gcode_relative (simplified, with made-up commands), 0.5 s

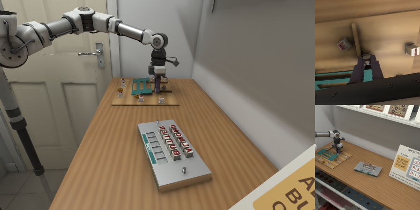R 783 86 35, 0 0 -100, -5 -100 0, 17. Base. Camera 571 -640 329, 26 85 -45, 96 -26 5

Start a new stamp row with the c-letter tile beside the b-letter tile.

G91 G1 X-18.1 Y-70.2 Z49.1 A0.0 B-0.1 C-8.4 S0.0
